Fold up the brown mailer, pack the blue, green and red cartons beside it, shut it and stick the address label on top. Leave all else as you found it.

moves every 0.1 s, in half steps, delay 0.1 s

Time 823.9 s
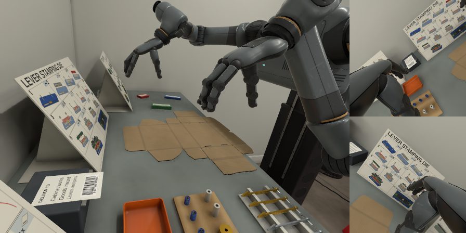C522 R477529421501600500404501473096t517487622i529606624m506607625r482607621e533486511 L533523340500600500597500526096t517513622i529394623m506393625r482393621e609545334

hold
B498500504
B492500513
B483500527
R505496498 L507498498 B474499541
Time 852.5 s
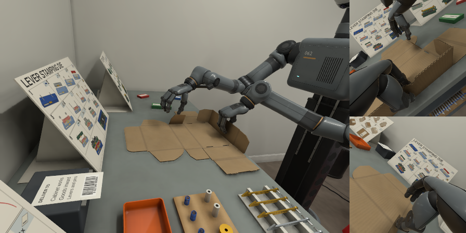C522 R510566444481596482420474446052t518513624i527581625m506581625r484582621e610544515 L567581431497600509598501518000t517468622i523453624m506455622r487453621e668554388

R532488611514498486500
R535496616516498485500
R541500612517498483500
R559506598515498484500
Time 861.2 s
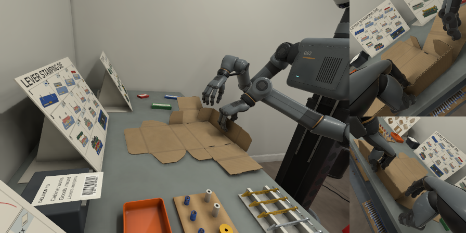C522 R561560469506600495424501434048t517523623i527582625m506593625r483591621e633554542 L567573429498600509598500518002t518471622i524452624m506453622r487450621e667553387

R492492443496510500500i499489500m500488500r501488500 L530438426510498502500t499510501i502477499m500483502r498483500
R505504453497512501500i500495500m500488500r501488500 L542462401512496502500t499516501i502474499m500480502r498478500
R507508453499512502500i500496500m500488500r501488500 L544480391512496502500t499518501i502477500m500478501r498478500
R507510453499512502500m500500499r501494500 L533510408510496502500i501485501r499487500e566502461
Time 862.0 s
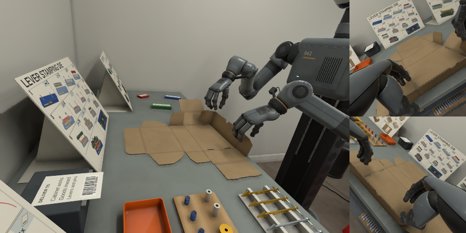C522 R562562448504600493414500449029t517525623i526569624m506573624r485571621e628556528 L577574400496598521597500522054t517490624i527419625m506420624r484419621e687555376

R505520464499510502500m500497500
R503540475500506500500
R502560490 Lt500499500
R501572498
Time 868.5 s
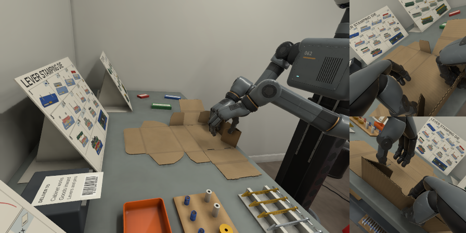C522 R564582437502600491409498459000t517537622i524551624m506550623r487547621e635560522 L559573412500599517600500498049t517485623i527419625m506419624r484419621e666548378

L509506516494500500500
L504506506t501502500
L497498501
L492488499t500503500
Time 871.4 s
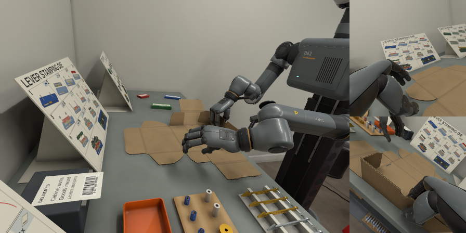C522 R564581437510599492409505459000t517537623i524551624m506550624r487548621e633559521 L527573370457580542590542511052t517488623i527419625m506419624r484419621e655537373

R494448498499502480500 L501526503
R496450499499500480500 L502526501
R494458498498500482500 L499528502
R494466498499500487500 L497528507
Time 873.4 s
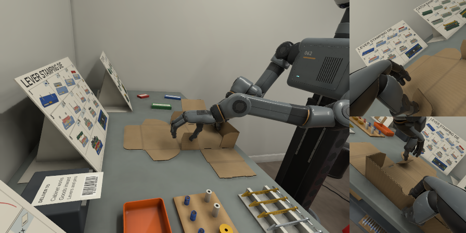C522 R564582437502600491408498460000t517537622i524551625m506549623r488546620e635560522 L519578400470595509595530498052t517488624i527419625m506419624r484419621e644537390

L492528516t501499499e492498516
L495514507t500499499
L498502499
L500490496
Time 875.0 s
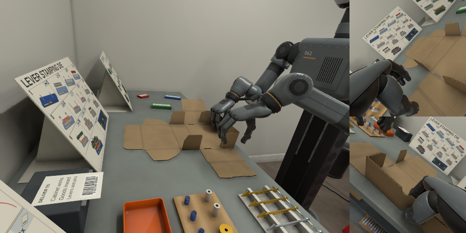C522 R564582437502600491409498460000t517537622i524551625m506549623r488546620e635560522 L564565376496600500600504495051t517487623i527419625m506419624r484419621e674543365

L622526506499498485500
L622526506499498485500
L622528506499498485500
L619528507501498485500
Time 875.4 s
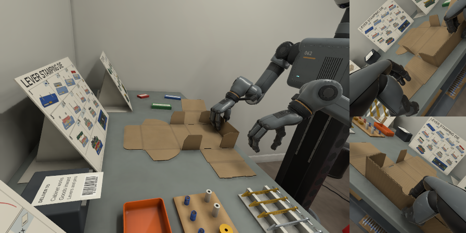C522 R564582437502600491409498460000t517537622i524551625m506549623r488546620e635560522 L591569378505600499600495497051t517487623i527419625m506419624r484419621e696546363

L615524508501498485500
L600522506501498487500
L561516504
L520508499500500494500
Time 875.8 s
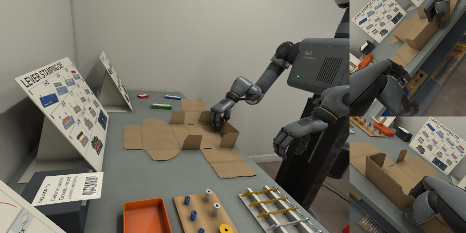C522 R564582437502600491409498460000t517537622i524552625m506549623r488546620e635560522 L612573380512599500599488498051t517487623i527419625m506419624r484419621e715545364

hold
hold
hold
Lt508494501i501491500m500492500r499492500
Lt515485501i500495501m500486501r499487500
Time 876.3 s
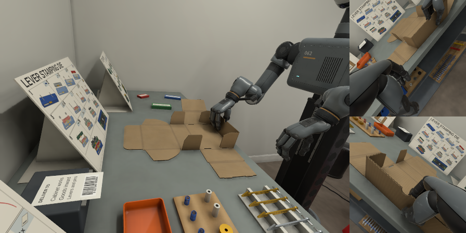C522 R564582437502600491409498460000t517537622i524551625m506549623r488546620e635560522 L612573380514599500599486498052t517487623i527419625m506419624r484419621e714545364

Lt515477498i501486499m500486501r499487500
Lt513470490i501486498m500486500r499487499
Lt510470487i501486498m500486499r499487498
Lt505472484i501487497m500486498r499487497
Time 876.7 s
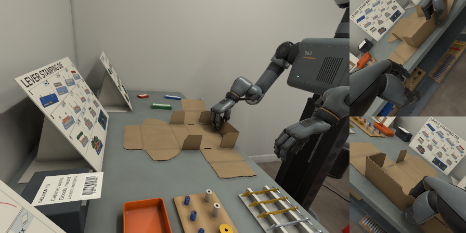C522 R564582437502600491409498460000t517537622i524551625m506549623r488546620e635560522 L612573380514599500599486498041t536459619i528402624m506401625r483402621e714545364

Lt501475481i501487496m500486497r499487496
Lt498478480i501487495m500486496r499487495
Lt498482483i501487494m500486495r499487495
Lt498487488i501488494m500487495r499487494
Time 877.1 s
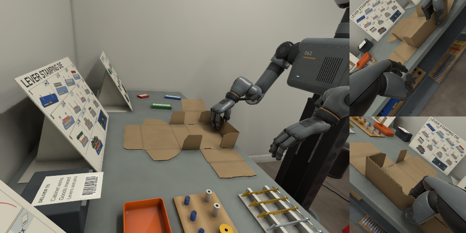C522 R564582437502600491409498460000t517537622i524551625m506549623r488546620e635560522 L612573380514599500599486498027t538428597i530386619m506383621r481385616e714545364

Li501489493m500487494r499488493
Li501490493m500487493r499488492
Li501492494m500489494r499489492
Lt500500501i501491492m500492495
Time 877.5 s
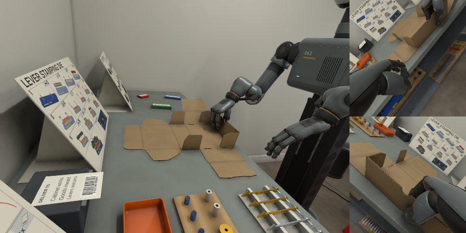C522 R564582437502600491409498460000t517537622i524551625m506549623r488546620e635560522 L612573380514599500599486498033t537418588i532372611m506366614r480369607e714545364

Li501492493m500494497r499495496
L498500499t501500502i501492492m500495497r500496497
Lt501500502i501492492m500496498
Lm500496498r500497498
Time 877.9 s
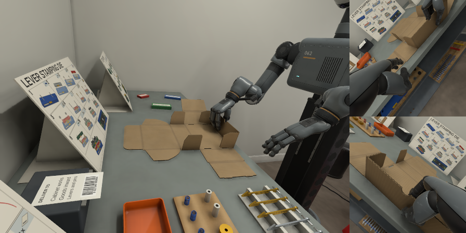C522 R564582437502600491409498460000t517537622i524551625m506549623r488546620e635560522 L612573380514599500599486498042t537419590i533362601m506358609r479362602e714545364

Lt500500502m500496498r500497498
Lt500500501m500496497
R499518502502500494500 L494514493499502502500i500500499m500496496r500497498
R497508501502500488500 L491536486500508504500m500496496r500497498
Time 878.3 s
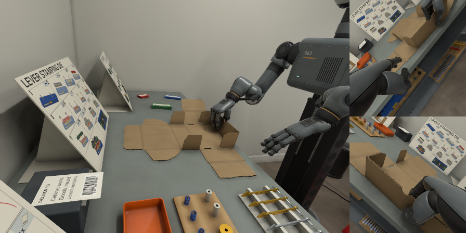C522 R564582437503600491409499460000t517537622i524552625m506549623r488546620e635560522 L612574380513599499599487497047t538419592i533358597m506352605r478358599e715545364

R496492500503500482500 L491550484502510507500t500500499r500498498
R494474500503500475500 L494548487502506507500m500498499
R492456499502500473500 L496538494500502506500t500500499m500498499r500498497
R494450500502500473500 L498532499500502506500t500500499m500498499
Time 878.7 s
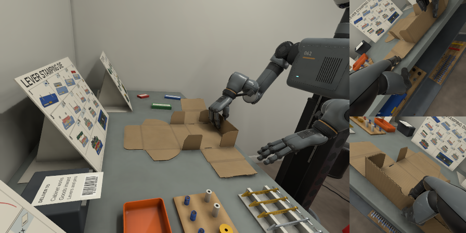C522 R564577437519598493410514460000t517537623i524552625m506549623r488546621e629558517 L611583377509600500599491492049t537419591i533358596m506348602r478358600e718546366

R494458500500500477500e460480476 L495526502r500496495
R494470498501500481500e466480489 L487522499500500504500r500496495
R496484499e479486498 L472516500
R500498500500500500500 L458508499m500500499
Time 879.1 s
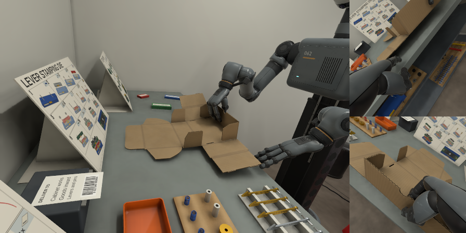C522 R563570437531595493412526460000t517537623i524552625m506549623r488546621e623554514 L607588377506600500599494492050t537419590i533358596m506347602r478354595e717547367

R504518501499500508500 L455500500t500500501m500499499r500500499
R506534502500500517500 L467496498m500500499
R506542502499500525500 L481494499r500499499
R508546501498500527500 L491492501r500497496
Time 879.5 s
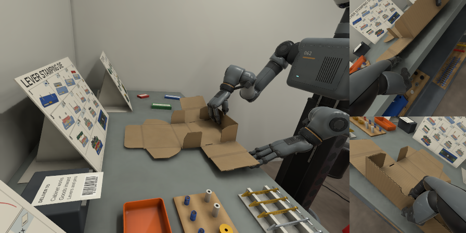C522 R563576437520598493410516460000t517537623i524552625m506549623r488546621e627556518 L600588377506600500599494492049t537419591i533358596m506348602r478355597e709548367

R510544502499500525500 L492486499499502502500m500500499r500497496
R508540501500498522500 L487480495499508502500m500499499r500499499
R506532502501498515500 L480468497500512500500
L470456506500514500500m500499500
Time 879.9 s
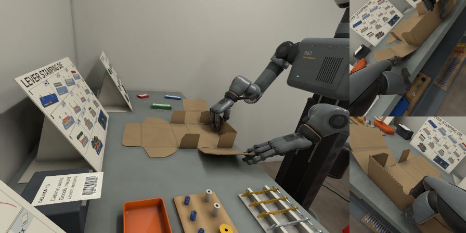C522 R564582437503600491408499460000t517537622i524552625m506549623r488545620e633559523 L598584376506600499599494487049t538419591i533358597m506348602r478353594e706547364

L463452518502514501500i500499500
L464454531502514501500i500499500m500499500
L468460544500514500500i500497498
L475468555500512500500i501494492
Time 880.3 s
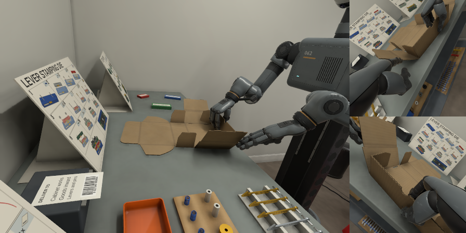C522 R564582437502600491408498460000t518537623i524553625m506549623r488544620e634559523 L591574382505600499597495477048t537419591i533361601m506347601r478353594e697545362

L481478550500508500500i501496495
L486488531i501496495m500500499
L497496514i501496495
L513500505i501496495m500500499
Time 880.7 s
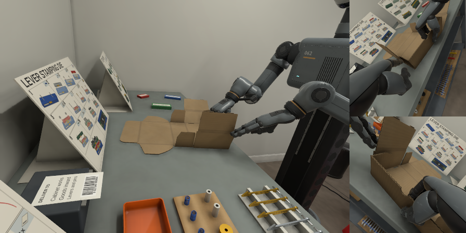C522 R564582437502600491408498460000t518537623i524553625m506549623r488544620e634559523 L589571389505600498596495473048t537419591i533361601m506347601r478353594e693545362

L535502498i501496495m500500501
L562504496i501496495m500500501
L569506494
L553504495i501496495m500500499
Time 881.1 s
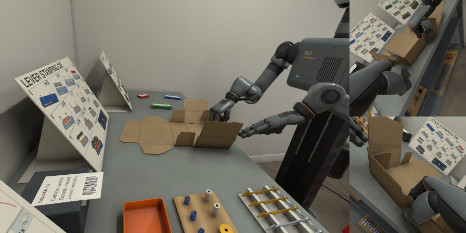C522 R564582437502600491408498460000t518537623i524553625m506549623r488544620e634559523 L600571389505600499596495473050t537419591i533358598m506347602r478353594e704545362

L531504497i501496495m500498497
Lm500497496
Lm500496494
hold
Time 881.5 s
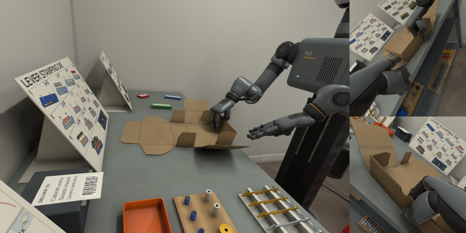C522 R564582437502600491408498460000t518537623i524553625m506549623r488544620e634559523 L605571388505600499596495473052t537419591i534355594m506346601r478353594e709545362

hold
R501524503502502494500 L475484499499504502500t490537527i497527524m500538522r505546527
R501524503502504494500 L448464502499508504500t479558532i494550531m500558523r505551527
R499526502505508493500 L421446504499510504500t480553526i495546525r504543517
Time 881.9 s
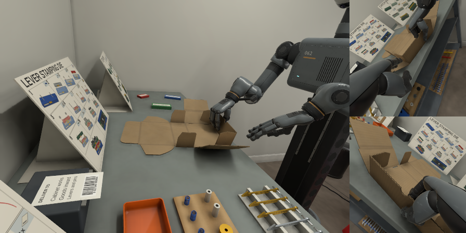C522 R564582437502600491408498461000t518537623i524552625m506549623r488544620e634559523 L600568388503600498595496470051t530446614i531379616m506380622r482389619e703544361

R497528501506510490500 L403434508498512506500i497533509m500525502r502517502
R497530501504512489500 L396430507497516507500i498518502m500509500r501511500
R496532500504512489500 L400436509495520507500i499514500m500510500r501513500
R497534501504512489500 L409456514491532507500i499512500m500512500r501513500
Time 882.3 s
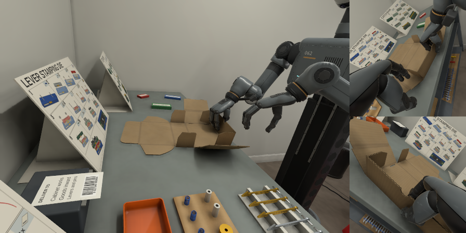C522 R563582437506600492405503469000t518536623i524551624m506548623r488545620e633559519 L579553390499600495592499460049t517477624i527415625m506408624r484411621e680539359

R496536500504512489500 L417476520488544508500i499512500m500512500r501513500
R495536502504512489500 L425492523487550506500i499511500m500512500r501512500
R495538502504512491500 L427496523485554505500i500505500m500512500r501506500
R497538501504510491500e496500499 L429498524485556507500t500502500i500501500m500501500r500504500
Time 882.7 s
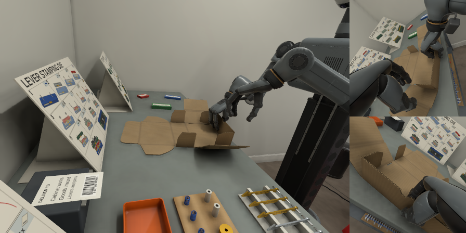C522 R563582437509599492403507477000t517535623i524549624m506548622r488546620e632559516 L563549394491599487572497430035t517477624i526428625m506424624r485426621e662530361

R497538501505508493500e492498505 L429498524485556507500t500492498i500504499m500500499r500503500
Re497500507 L426504521484554509500t500499500i500502500m500502500r500502500
R499538504502502494500 L423514516486552509500t500497500i500502500m500502500r500502500
L414538508487550517500t501490498i500506499m500505500
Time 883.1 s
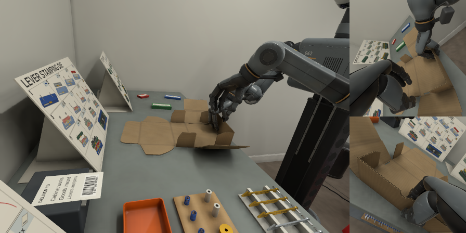C522 R562583437511599492402509480000t517534623i524548623m506547622r488546620e630558517 L548550398479596481539491408031t517475623i526430624m506426624r485428621e647522367

L406558500490546522500t500502500i500499500m500503500
L412572496492536521500m500503500
L429572496495526518500
L452572497498514510500
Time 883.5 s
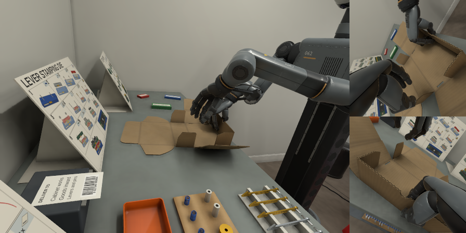C522 R562583437511599492402509480000t517534623i524548623m506547622r488546620e630558517 L530562398461591484513489402030t517476623i526429624m506429624r485429621e636517380

L472570496499506504500
L480566497
L482558497
L488534498
